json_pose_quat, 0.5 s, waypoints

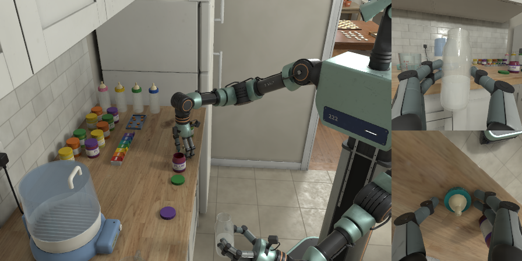R 451 -539 926, 1 1 -100, 10 99 1, 67, tips 0 -44 146, 12 40 146, -12 41 147. L 671 -50 976, 51 -80 32, -83 -55 -5, 48, tips 0 32 145, 12 -33 146, -12 -32 146. Camera 1188 428 1753, -55 -66 -51, -77 64 0
{"right": {"position": [0.451, -0.539, 0.926], "rotation": [0.003, 0.052, 0.999, 0.004], "gripper": 0.067, "thumb": [0.000, -0.044, 0.146], "index": [0.012, 0.040, 0.146], "middle": [-0.012, 0.041, 0.147]}, "left": {"position": [0.671, -0.050, 0.976], "rotation": [0.371, 0.504, -0.295, 0.722], "gripper": 0.048, "thumb": [0.000, 0.032, 0.145], "index": [0.012, -0.033, 0.146], "middle": [-0.012, -0.032, 0.146]}}

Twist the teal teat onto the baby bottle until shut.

{"right": {"position": [0.451, -0.540, 0.924], "rotation": [0.001, 0.053, 0.999, 0.003], "gripper": 0.046, "thumb": [0.000, -0.038, 0.145], "index": [0.012, 0.036, 0.146], "middle": [-0.012, 0.035, 0.146]}, "left": {"position": [0.672, -0.051, 0.976], "gripper": 0.033, "thumb": [0.000, 0.010, 0.138], "index": [0.012, -0.013, 0.141], "middle": [-0.012, -0.012, 0.141]}}
